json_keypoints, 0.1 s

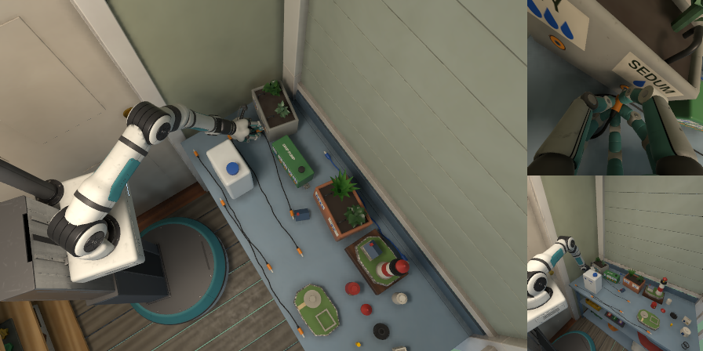R 664 351 44, 68 2 -73, -20 -96 -21, 8, tips 0 -13 146, 22 -7 145, 7 10 147, -6 8 145, -10 -3 145. Base. Camera 529 -333 1474, 7 32 -95, 95 -32 -4
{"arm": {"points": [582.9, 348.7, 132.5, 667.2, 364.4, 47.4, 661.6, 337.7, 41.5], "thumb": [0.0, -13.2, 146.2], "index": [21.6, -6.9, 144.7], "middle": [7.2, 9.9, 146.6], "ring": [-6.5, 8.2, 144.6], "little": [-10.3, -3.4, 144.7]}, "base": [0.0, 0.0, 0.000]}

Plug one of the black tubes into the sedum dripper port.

{"arm": {"points": [586.2, 347.9, 133.4, 669.5, 360.4, 47.3, 665.6, 341.3, 43.1], "thumb": [0.0, 0.1, 138.9], "index": [8.5, -2.7, 137.5], "middle": [-5.1, -6.3, 134.2], "ring": [3.4, -4.1, 134.6], "little": [4.8, 1.5, 134.6]}, "base": [0.0, 0.1, 0.000]}
